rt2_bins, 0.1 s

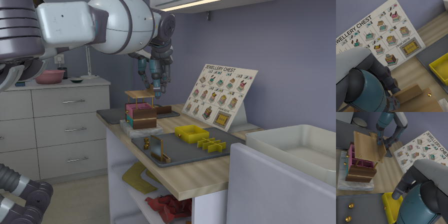R 660 -182 221, 2 5 -100, 36 93 5, 37, tips 21 18 153, 21 98 154, 8 55 92. L 648 84 205, 4 0 -100, -97 -25 -4, 0, tips 21 -48 153, 33 -68 155, 9 -69 154. Base. Camera 529 -1208 388, 15 96 -23, 99 -15 0

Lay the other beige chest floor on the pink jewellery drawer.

0 128 128 128 128 128 128 175 128 128 128 128 128 128 128 128 128 128 128 124 128 128 128 255 128 128 128 128 128 128 128 128 128 128 128 128
